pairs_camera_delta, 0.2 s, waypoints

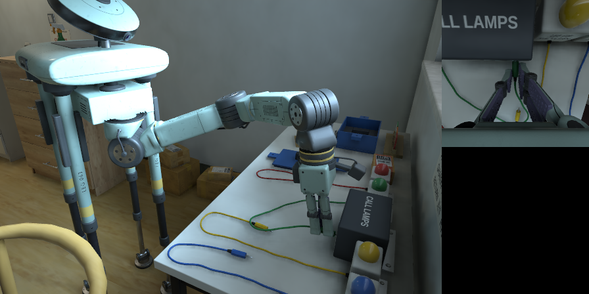R 212 161 644, 18 93 32, -47 36 -80, 12. Base. Camera 466, -1 -91 -40

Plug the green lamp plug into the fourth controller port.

position x=+10 y=+3 z=-4 rotation rx=-0.5 ry=+0.2 rz=-0.9 grip=-12 | base forward=+0 left=+0 turn_left=+0.0
